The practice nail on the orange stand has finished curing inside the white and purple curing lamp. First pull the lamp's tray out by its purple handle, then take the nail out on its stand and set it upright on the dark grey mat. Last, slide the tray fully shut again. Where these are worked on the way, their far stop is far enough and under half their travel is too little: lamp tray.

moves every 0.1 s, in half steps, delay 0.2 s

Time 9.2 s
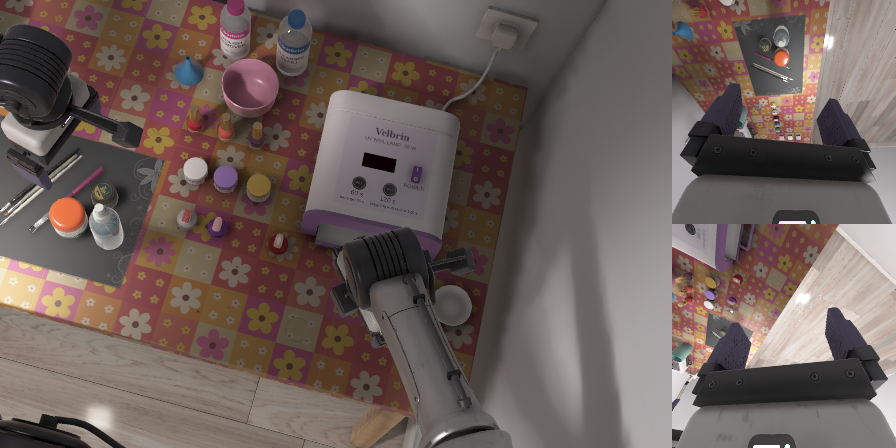C570 R538775323503599510543507410094e547695245 L445772369503600499450501413094e363720383

hold
R500506500501498498500
R501518502503494497500
R502538507509488492500
R505558512514482487500
R506574514517476484500
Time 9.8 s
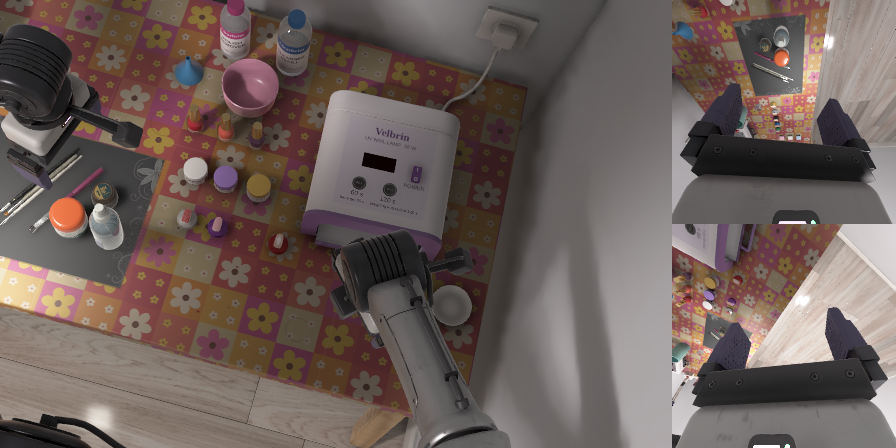C570 R538779323506599513547508412094e547698245 L445772369503600499450501413094e363720383

R506582516518474482500
R506582516520472483500
R506582516520472481500
R508582517520472481500
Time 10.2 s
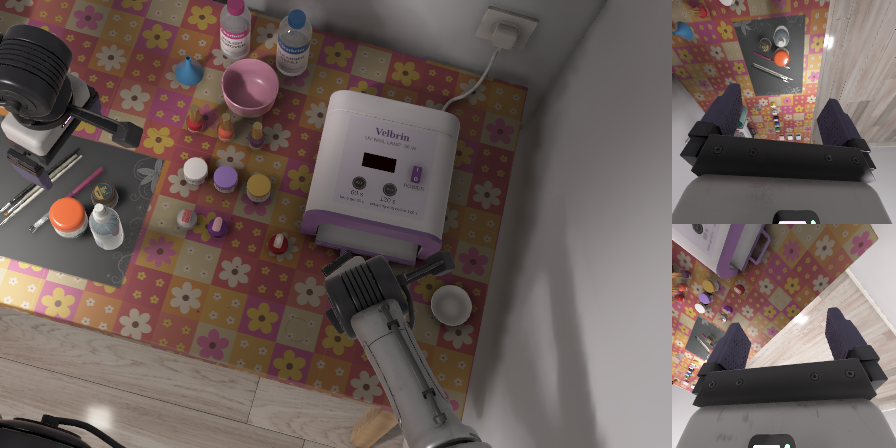C570 R539796327514595527564512424094e548712245 L445772369503600499450501413094e363720383

R506584516520472481500
R507582519520474481500
R507582519520474481500
R507580525520472483500
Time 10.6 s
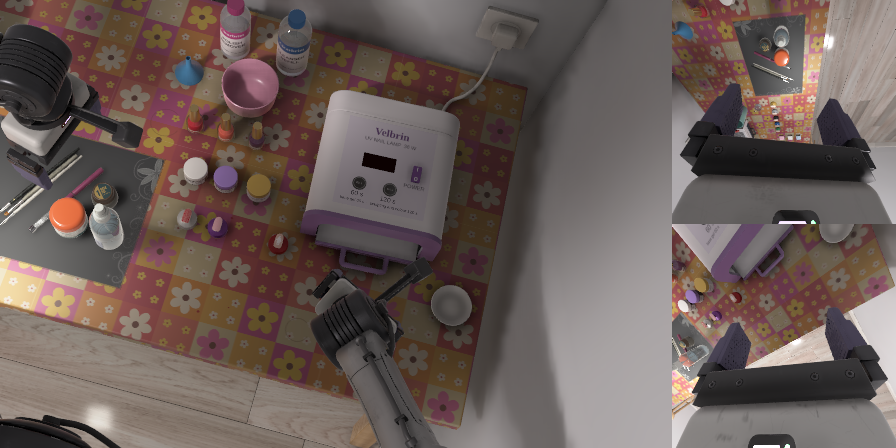C570 R541813330520588543579512440094e546728243 L445772369503600499450501413094e363720383

R507578531518472482500
R510572543520472481500
R513566550520472481500
R514556558518476482500
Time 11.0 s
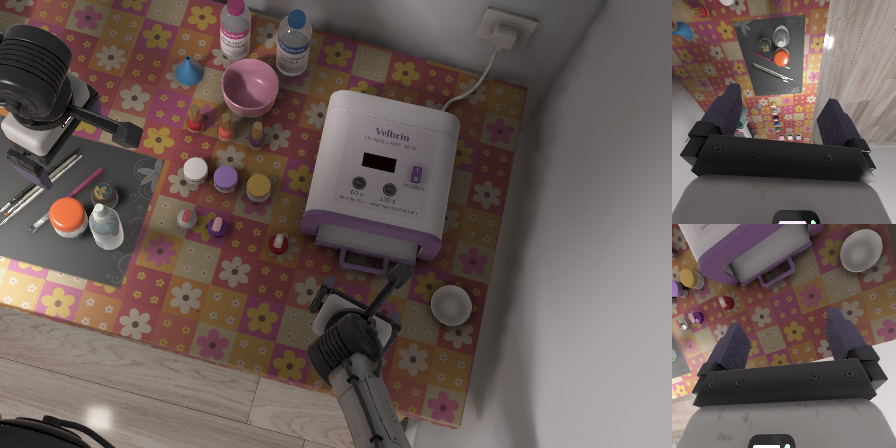C570 R542830337520578559591507460094e540747243 L445772369503600499450501413094e363720383

R514546565515478484500
R513532556512484489500
R512518539506492493500
R508508521
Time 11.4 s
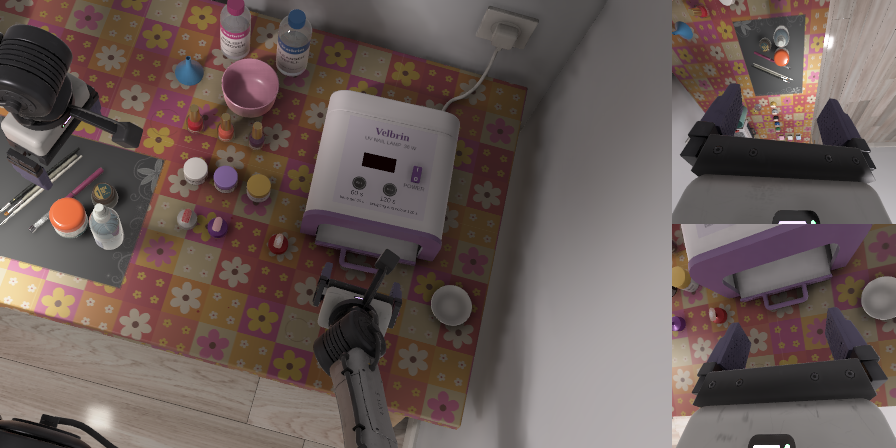C570 R545840349517569570597501475094e535760251 L445772369503600499450501413094e363720383

R504502509
hold
hold
R502504507502500501500
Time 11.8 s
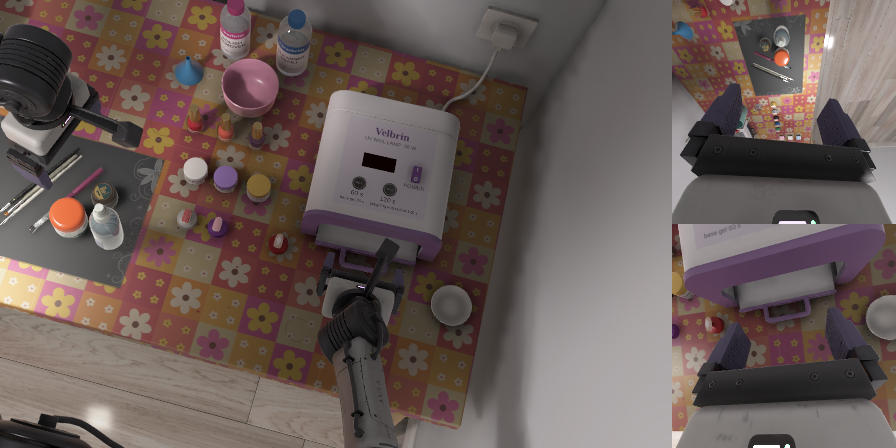C570 R546841352518568571597500476094e534762253 L445772369503600499450501413094e363720383

R504512516502498501500
R507528527500496500500
R512538537500494500500
R510542536
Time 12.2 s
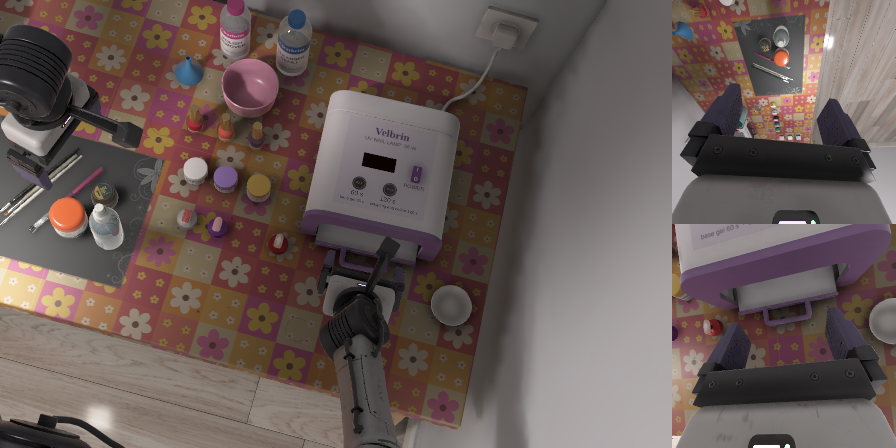C570 R547844355516568571597500478094e533764257 L445772368503600499450501413094e363720383

R509540528500498500472
R504534516
R502522509
hold
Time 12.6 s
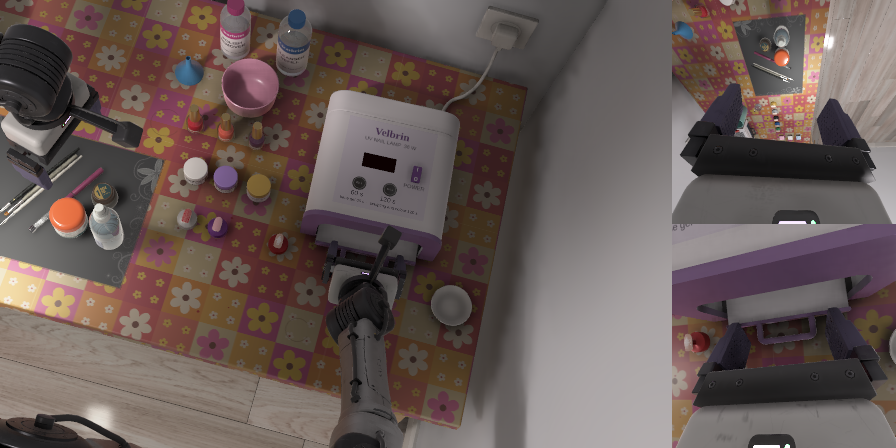C570 R549853361515568572598500480094e530768267 L445772369503600499450501413094e363720383

hold
R500500500
hold
hold
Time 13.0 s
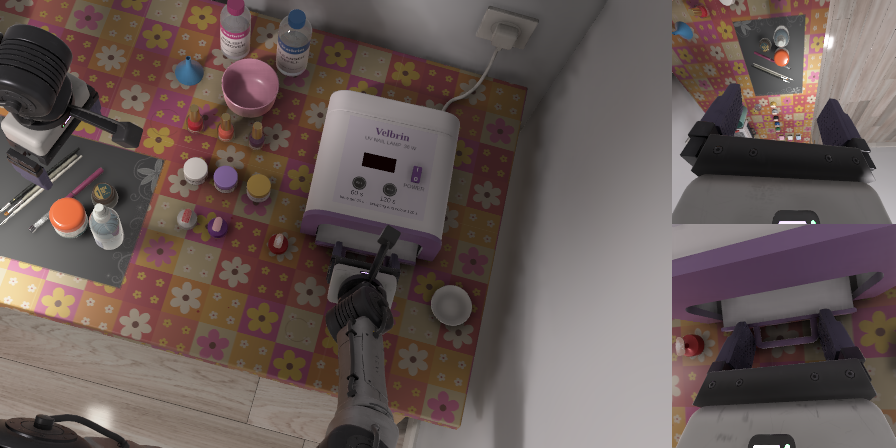C570 R549854361515568572598500480077e529769268 L445772369503600499450501413094e363720383

hold
R498500493
R496500484
R494500465
R490502449
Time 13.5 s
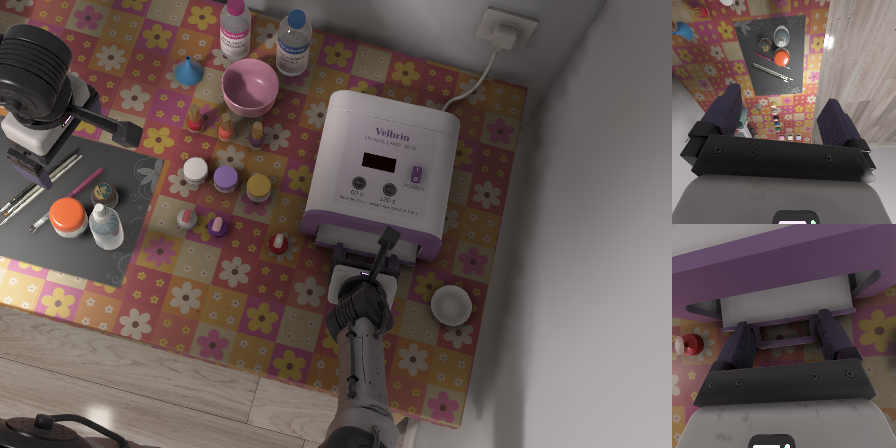C570 R548854360515568572598500480076e529769266 L445772369503600499450501413094e363720383

R486502433
R486502425
R486500421
R487500423
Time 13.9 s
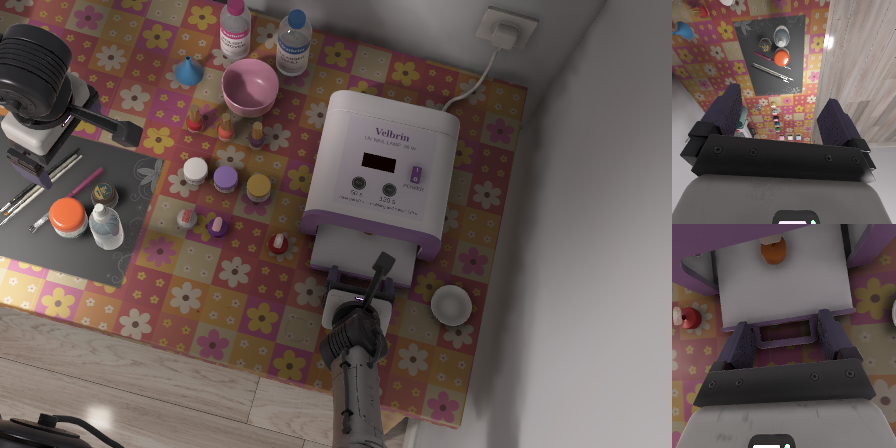C570 R546854348515568572598500479076e528770253 L445772369503600499450501413094e363720383

R488502434
R490502447
R494502463
R497502476500500500514
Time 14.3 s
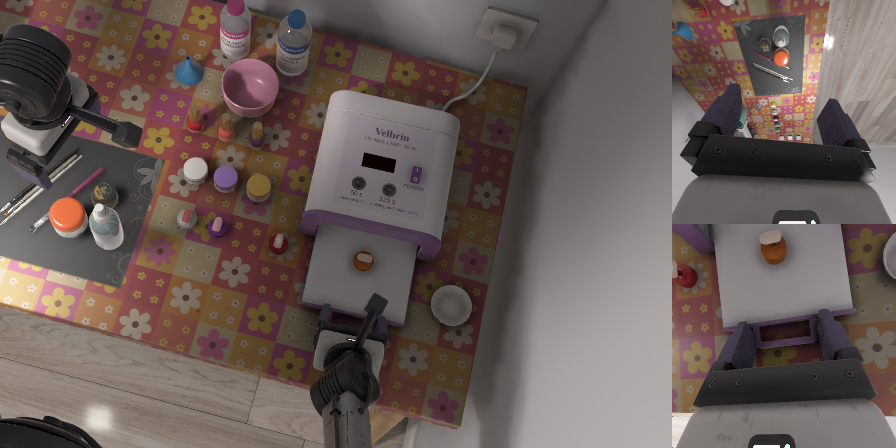C570 R543854334515568572598500479076e526769240 L445772369503600499450501413094e363720383

hold
hold
hold
hold
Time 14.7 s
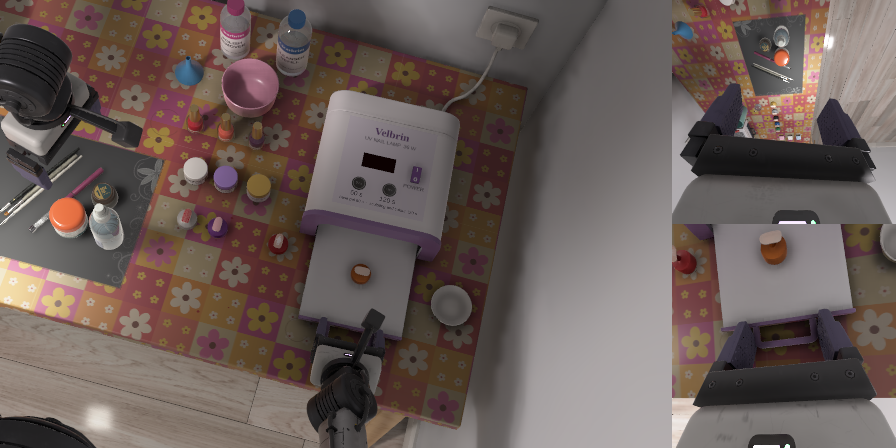C570 R542854331515568572598500479083e525769237 L445772369503600499450501413094e363720383

hold
hold
hold
R500488500
R499474502e509486492
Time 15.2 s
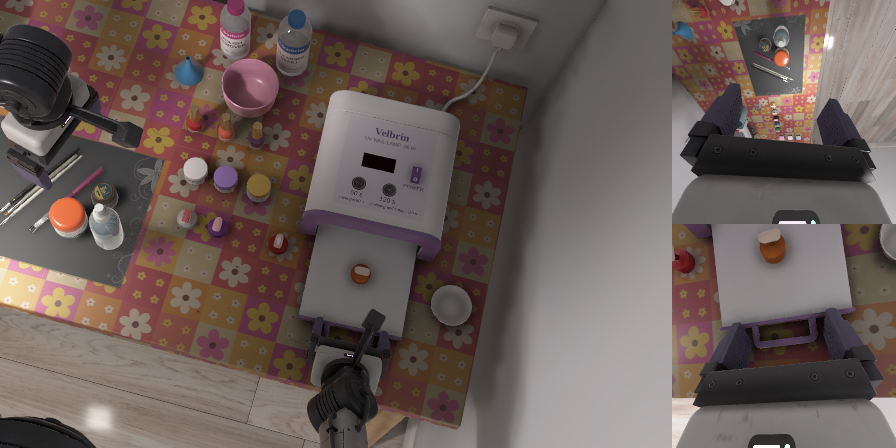C570 R542854331515568572598500479090e525769237 L445772369503600499450501413094e363720383

R503462511e517476499
R507456527500500500466e526472512
R511464553e528480539
R515480571498500501500e524490561
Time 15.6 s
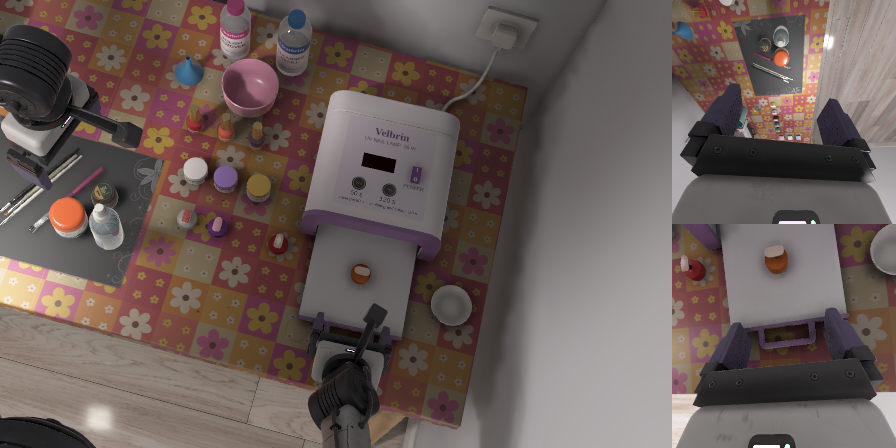C570 R543847333515568572598500479090e529764237 L445772368503600499450501413094e363720383

R516488580
R515492577
R512496558
R506498535
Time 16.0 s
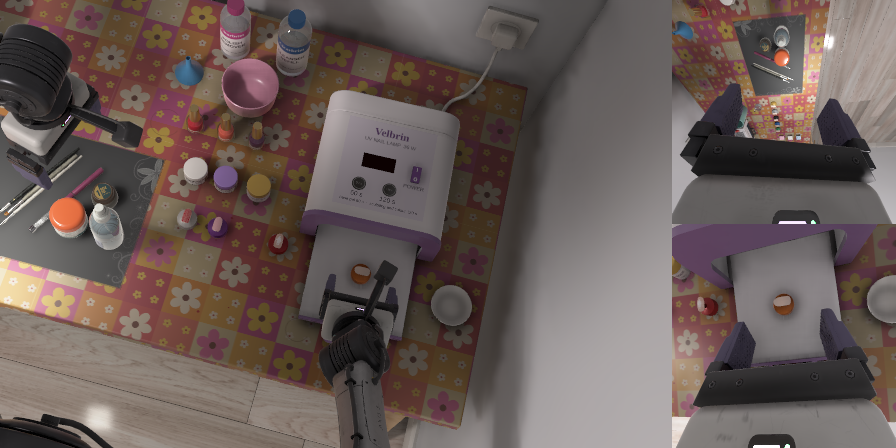C570 R546844349515568571598500479072e533763251 L445772369503600499450501413094e363720383

R502500513
hold
R500500500
hold
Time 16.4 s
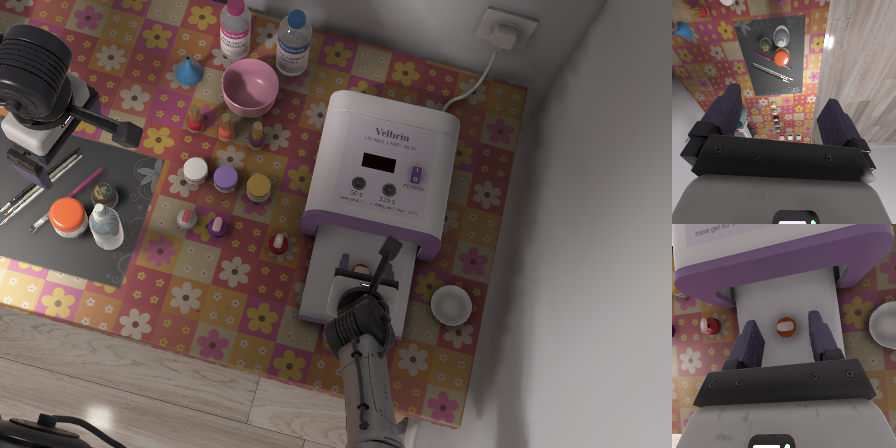C570 R547844354515569571598500479056e533763256 L445772369503600499450501413094e363720383

R499500502
R500506506
R500516513
R501528519501498498500
R500536521501500498464
R502532515
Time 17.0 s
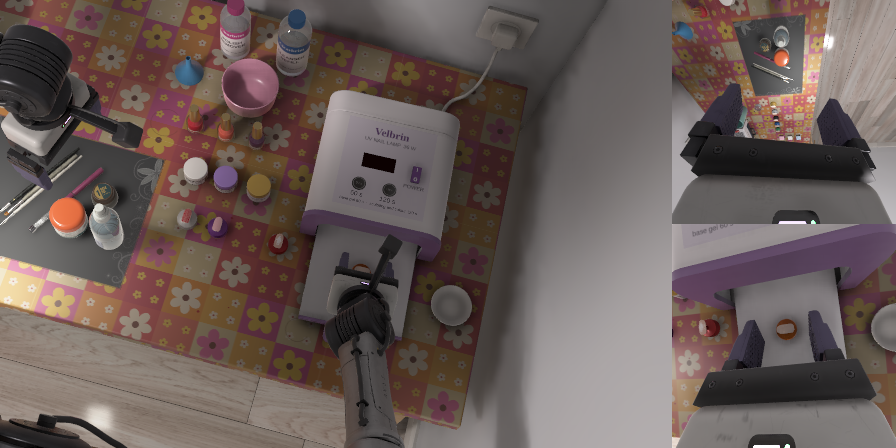C570 R547846355515568571598500480056e532765259 L445772369503600499450501413094e363720383

R500522506500500500500
R502510501
hold
hold
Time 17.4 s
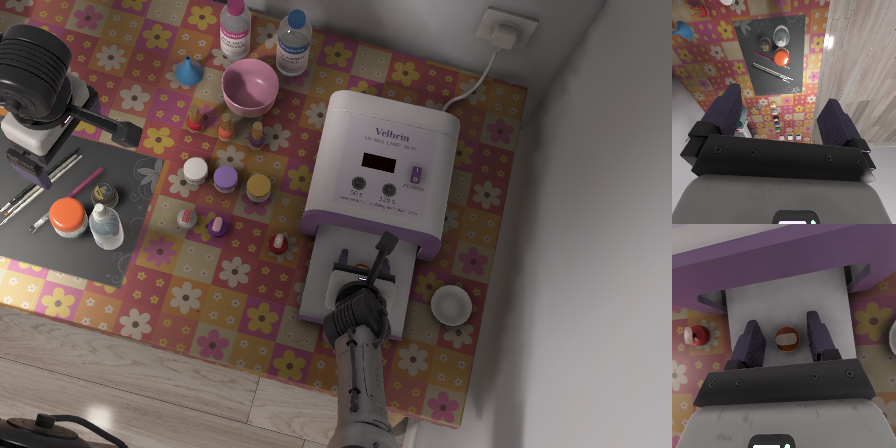C570 R548852358515568572598500480044e530768263 L445772369503600499450501413094e363720383

hold
hold
hold
R501490498
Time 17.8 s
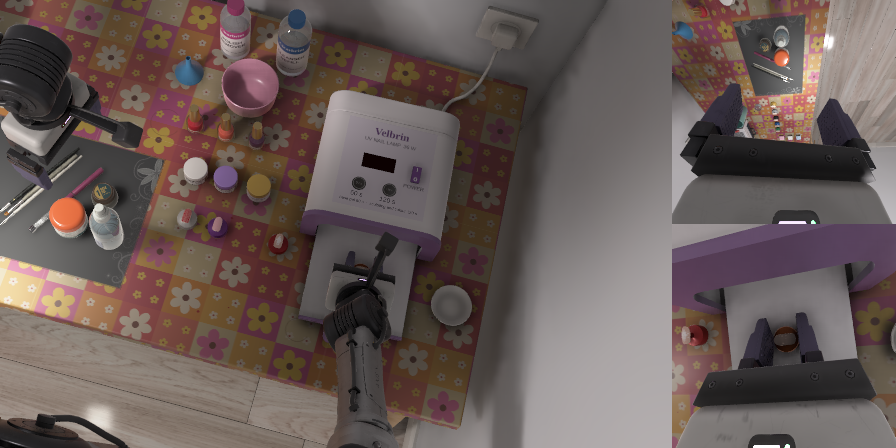C570 R547852358515568572598500480030e530768263 L445772369503600499450501413094e363720383

R501478496
R499460489
R494450484500498500500
R485456487500496500500
R470466497500492500500
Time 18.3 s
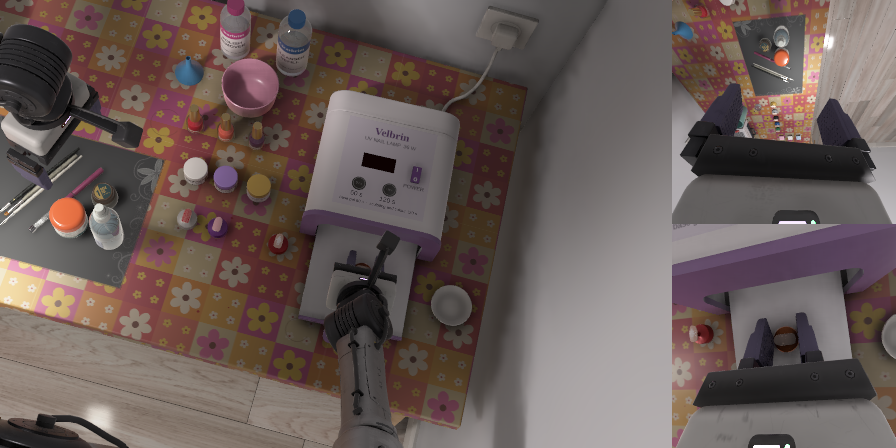C570 R547846357515568572598500480030e533764258 L445772369503600499450501413094e363720383

R444478515502484501500
R421486529500476500500
R407492539500470500500e502498536
R404494545499466502500e503496547
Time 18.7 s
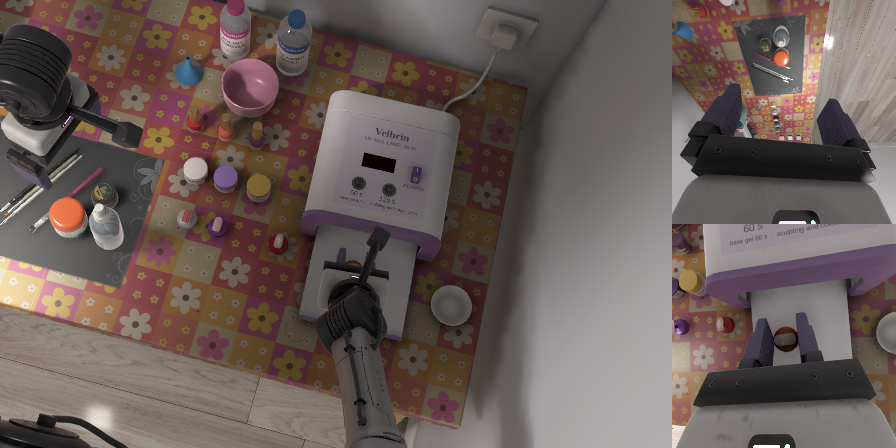C570 R539840357509568573599499489030e535761258 L445772368503600499450501413094e363720383

R401496546499464502500
R402494544500462500500
R400494544500462500500
R402496542500464500500
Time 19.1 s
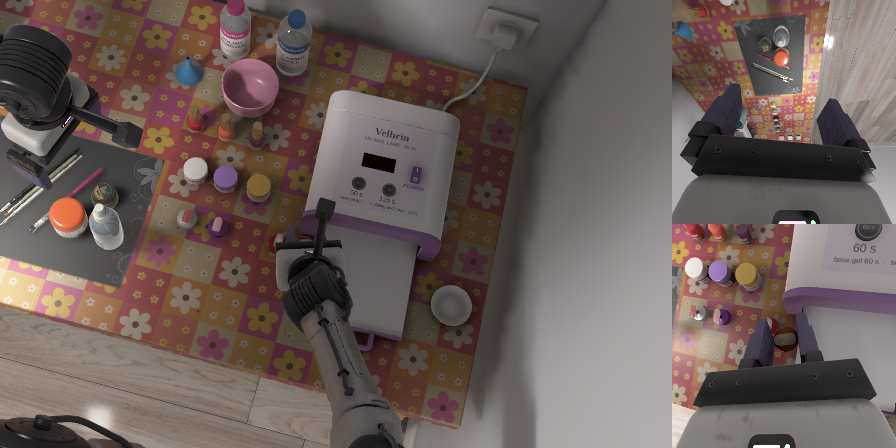C570 R518838367490568573599500514030e536759270 L445772369503600499450501413094e363720383

R400496544499464502500
R400496544499464502500
R402494544500464500500
R402496542500462500500
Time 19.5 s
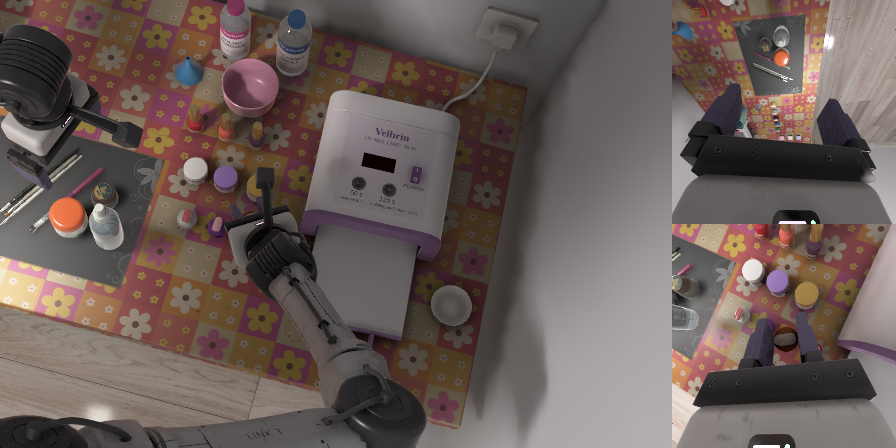C570 R497837376471568567592500539030e534755288 L445772368503600499450501413094e363720383

R403496540498462499500
R405496541498466499500
R406504543498470499500
R409516542500476500500
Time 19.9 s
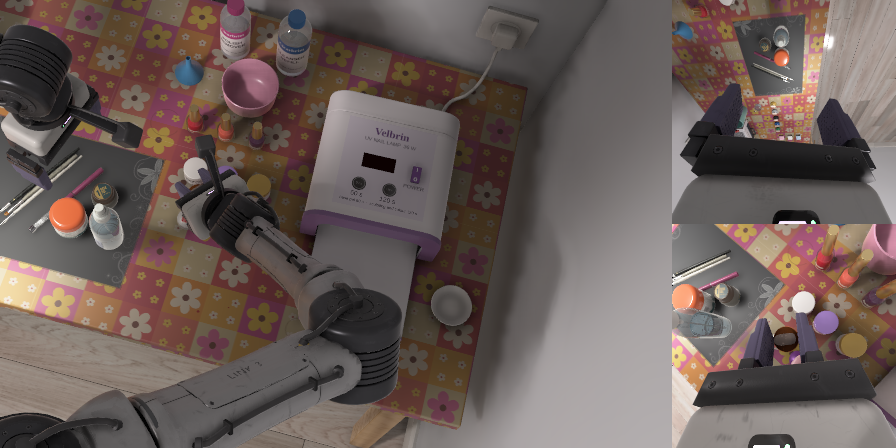C570 R476836386454568557578500563030e526747312 L445772369503600499450501413094e363720383

R422526540500486500500
R440534533
R464532523
R482522513
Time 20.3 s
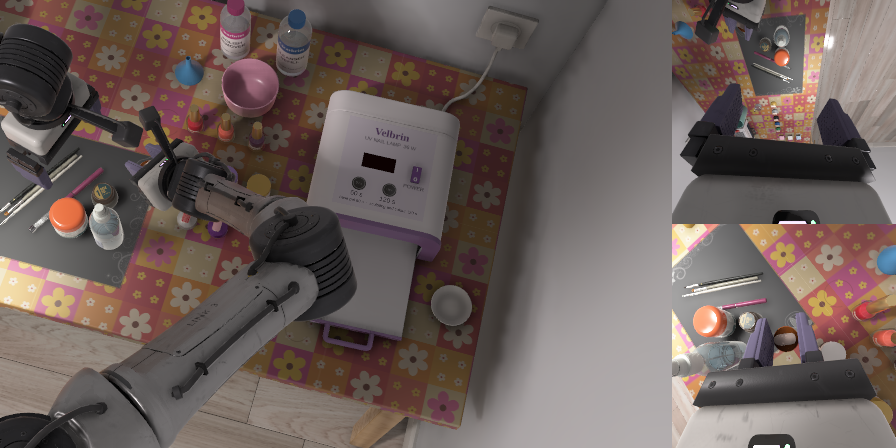C570 R458840395446568550568500573030e511748328 L445772369503600499450501413094e363720383

R494512505
hold
hold
hold
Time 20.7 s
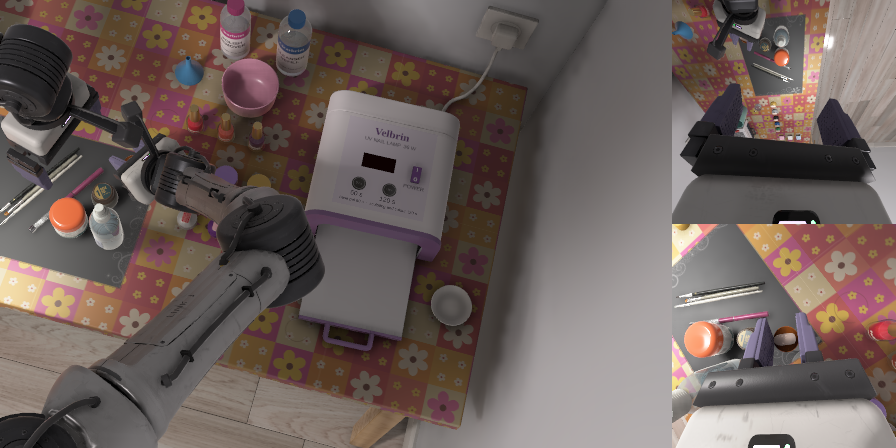C570 R455844397446568550568500573030e508751329 L445772369503600499450501413094e363720383

R499506502
R499514504
R497528503
R496536505501500498500
R497536503
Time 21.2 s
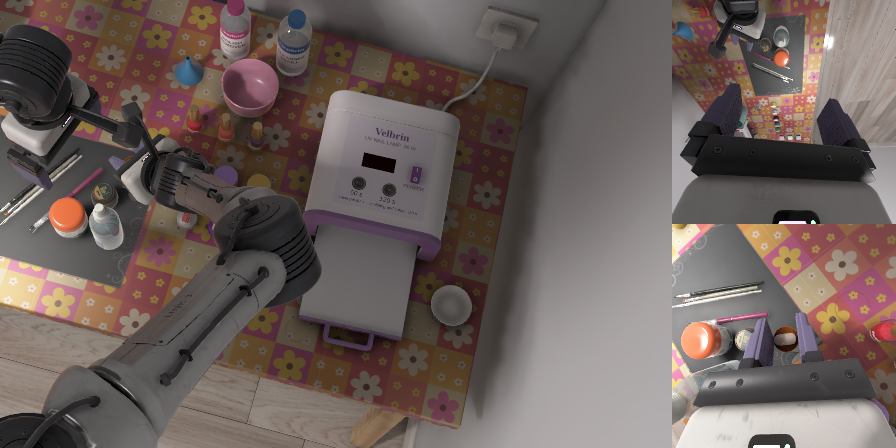C570 R454846398446568550568500573030e505753330 L445772369503600499450501413094e363720383

R499528504
R502520501
R502512501500500500516
R500506500
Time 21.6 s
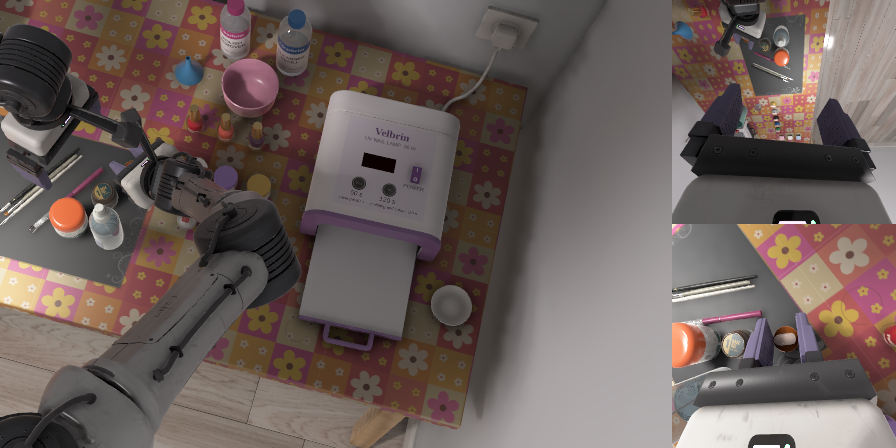C570 R454853399447568550568500573030e500757330 L445772369503600499450501413094e363720383

hold
hold
hold
hold
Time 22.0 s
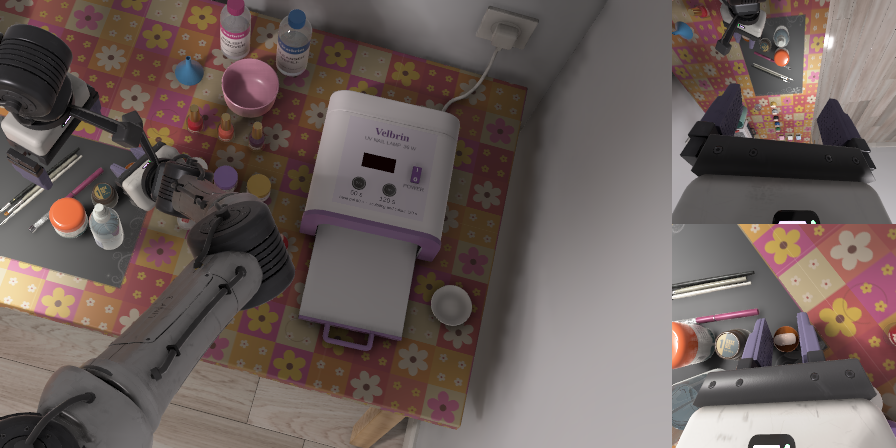C570 R454855399447568550568500573042e500758330 L445772369503600499450501413094e363720383

hold
hold
R501490498
R503474497
R511452491
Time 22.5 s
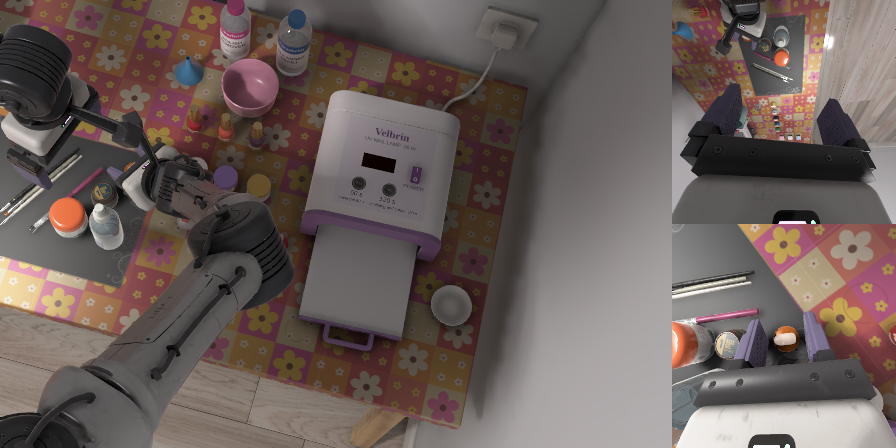C570 R454854398447568550568500573046e500758330 L445772369503600499450501413094e363720383

R522436481
R542432462500502500500
R559440447500506500500
R574460434499516502500
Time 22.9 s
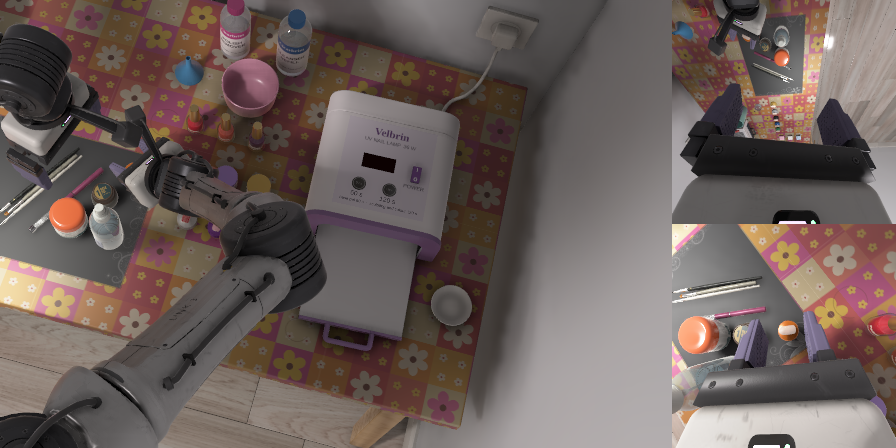C570 R459842394447568550569499573046e513749325 L445772369503600499450501413094e363720383

R581482430499524502500
R584498427499532502500
R585502429500536500500
R588506428498536499500
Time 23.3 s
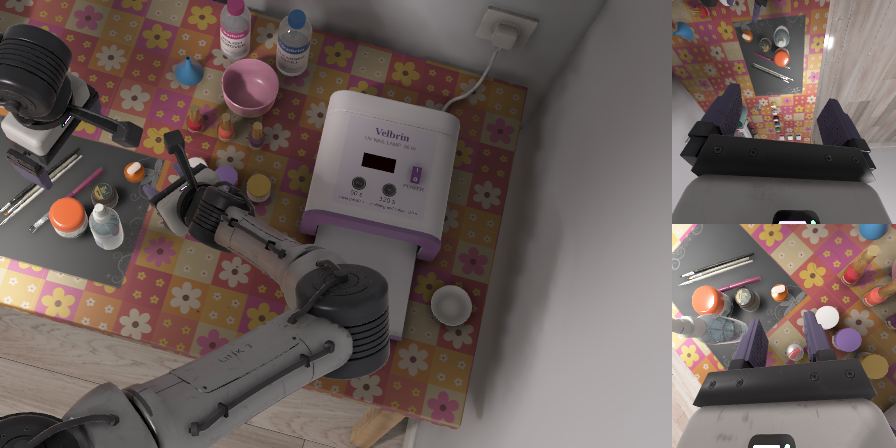C570 R475836380456568558580500560046e530751302 L445772369503600499450501413094e363720383

R588506428500536500500
R590506428500538500500
R588506426500538500500e507518377
R588504426500536500500e502510388
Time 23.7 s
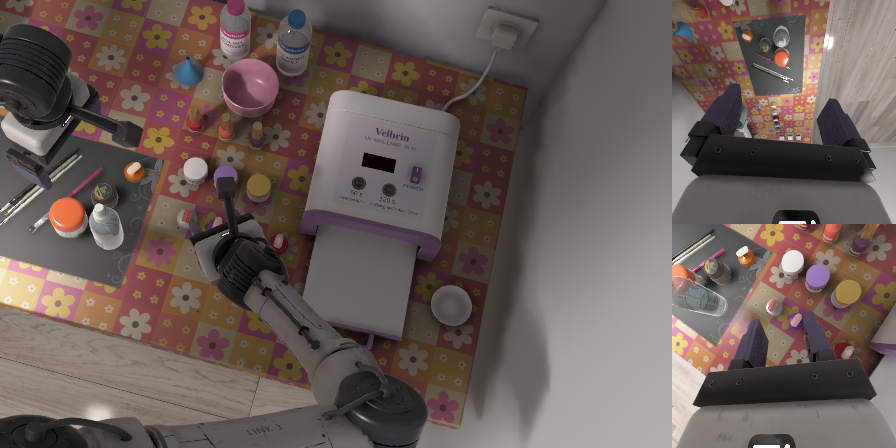C570 R493837364473569567593500537046e536757274 L445772369503600499450501413094e363720383

R588506426500536500500
R588506428500538500500
R586504427500536500500
R586504427500536500500
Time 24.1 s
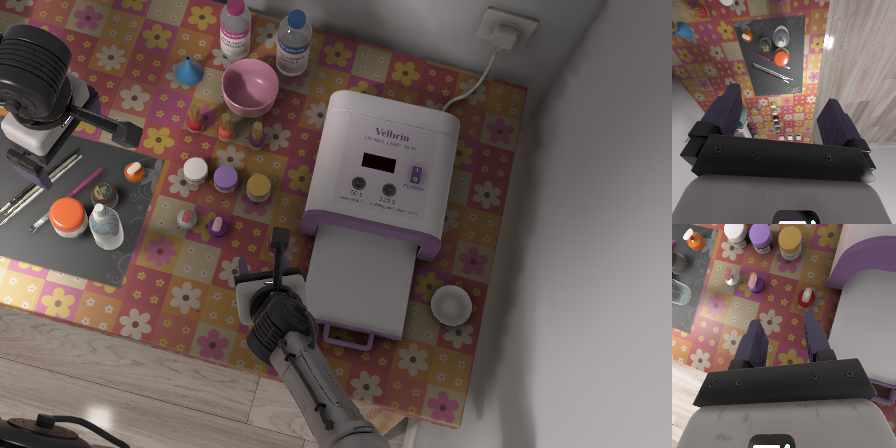C570 R512838348492569572599500511046e536758252 L445772369503600499450501413094e363720383

R588506426500536500500
R586510425500530500500
R581516430500522500500
R564530444501514498500
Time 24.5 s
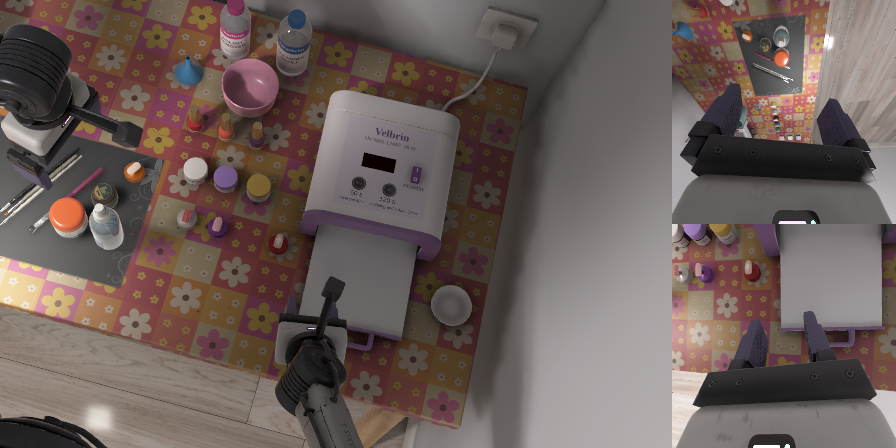C570 R530839332509569571599501486046e534755237 L445772369503600499450501413094e363720383

R543544460
R521544479500502500500
R509532492
hold
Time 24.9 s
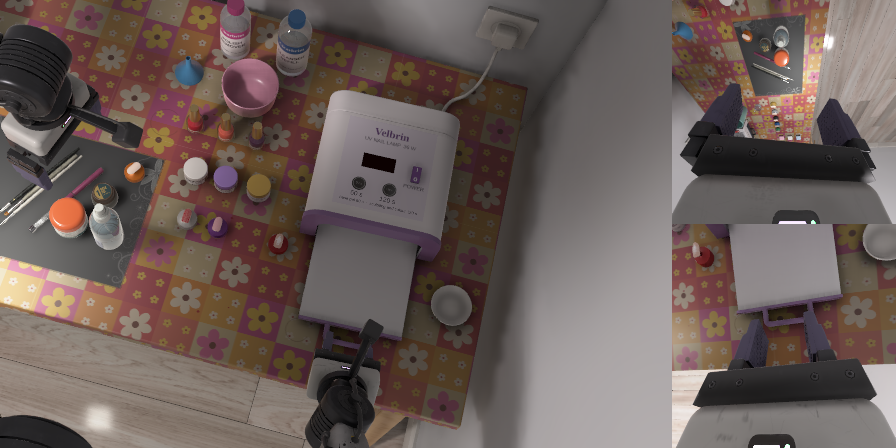C570 R541847323514569571598500480046e530758231 L445772368503600499450501413094e363720383

R500506500
hold
hold
R499506502
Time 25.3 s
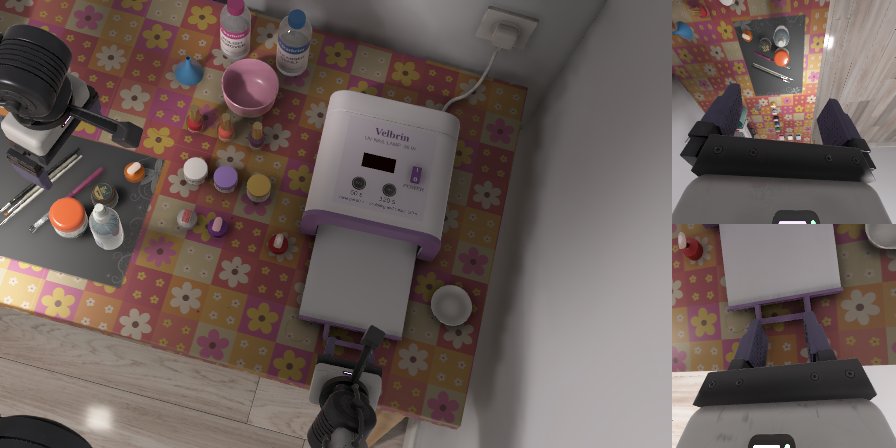C570 R541849323514569571598500480046e529760231 L445772369503600499450501413094e363720383

R499516504
R500524513
R503526524498500499500
R509516540
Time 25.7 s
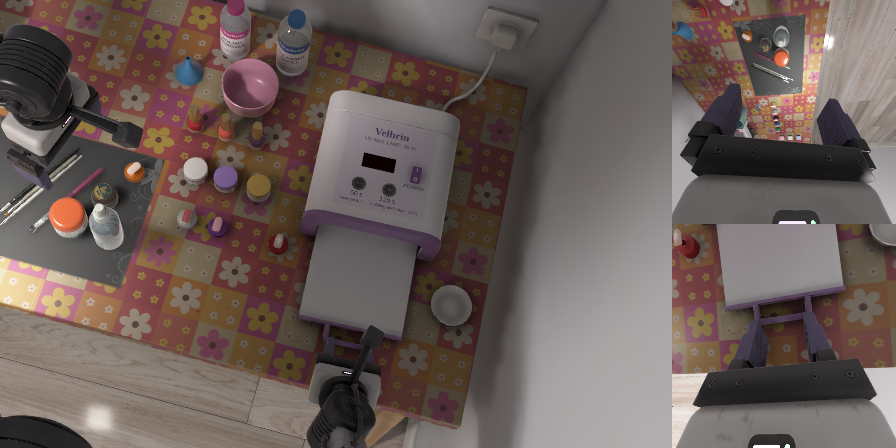C570 R541852324514569571598500480046e528763233 L445772368503600499450501413094e363720383

R511506555
R512502564
R512502566
R512502566
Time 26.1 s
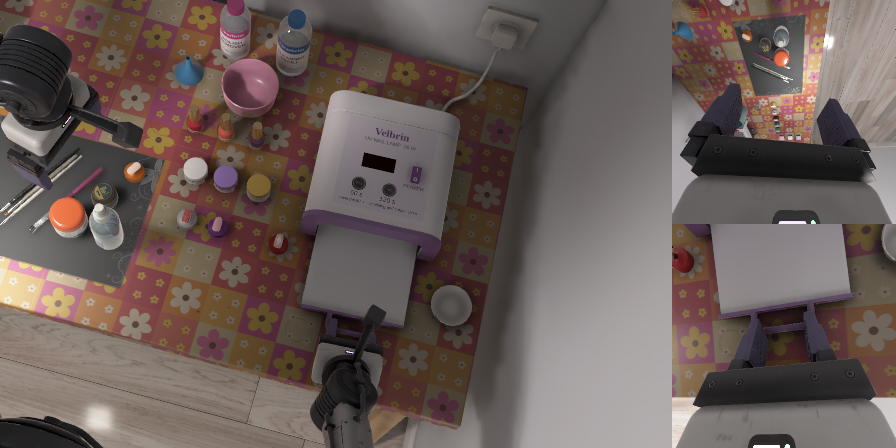C570 R543854335514570570598500480046e530765244 L445772369503600499450501413094e363720383

R512502566
R512502564
R510502559
R507500546
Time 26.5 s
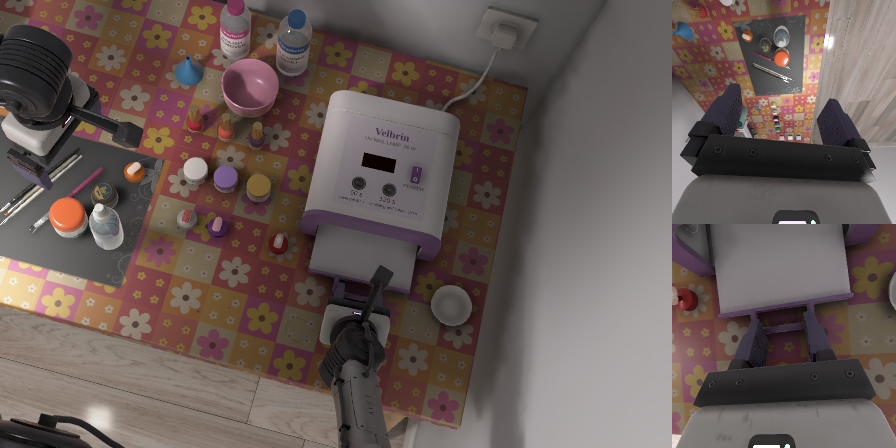C570 R546854349514570570598500480046e532765258 L445772369503600499450501413094e363720383

R506500531
R503500520
R500500513
R502500509
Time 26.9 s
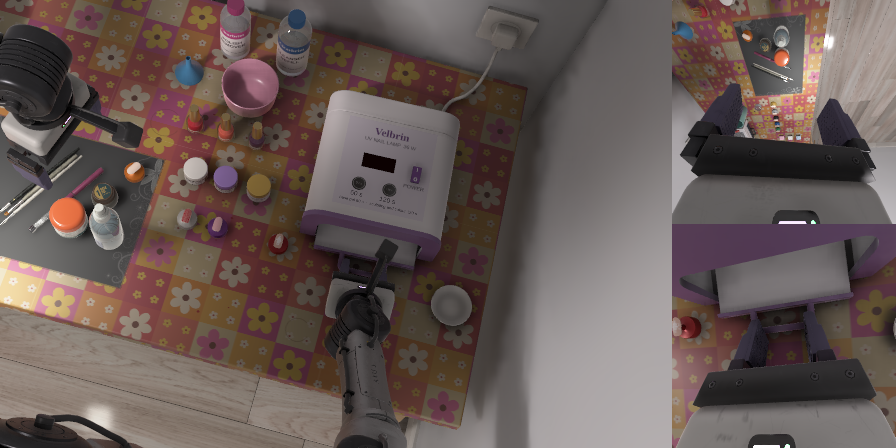C570 R548854356514570570598500480046e532765265 L445772369503600499450501413094e363720383

R500500508
R500500506
hold
hold
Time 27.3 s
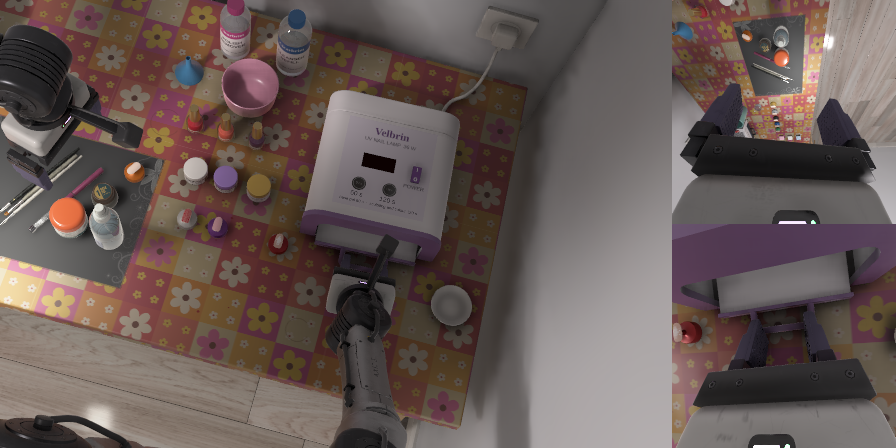C570 R548854357514570570598500480046e532765267 L445772368503600499450501413094e363720383

R499498498
R497494489502502499540
R495482474501502498540e505496460
R494468463500500500540
R494448463502500501540
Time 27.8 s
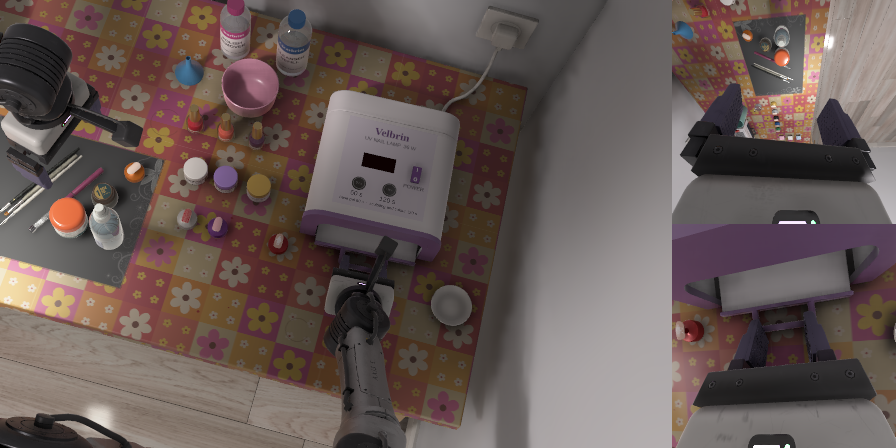C570 R547852355515570570598500479051e532765263 L445772369503600499450501413094e363720383

R494436469502500501534
R493436475
R495446480500500500500
R496462484
